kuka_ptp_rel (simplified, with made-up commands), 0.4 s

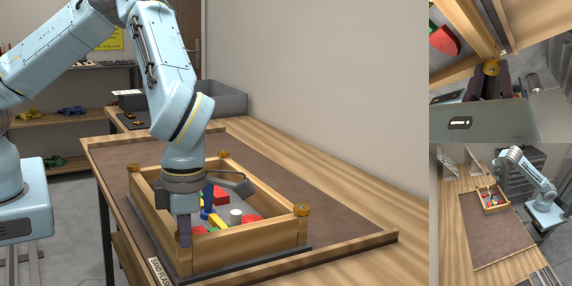R joints 24 50 -51 99 29 65 83, 358 -440 98, 1 0 -100, -24 -97 0, 28. Torso joints 519. Base. Camera 161 -979 445, 39 86 -32, 91 -41 1

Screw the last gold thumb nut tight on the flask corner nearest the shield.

PTP_REL {A1 -5.05, A2 5.26, A3 -10.75, A4 2.12, A5 6.90, A6 7.58, A7 31.02}
GRIP(24.3)
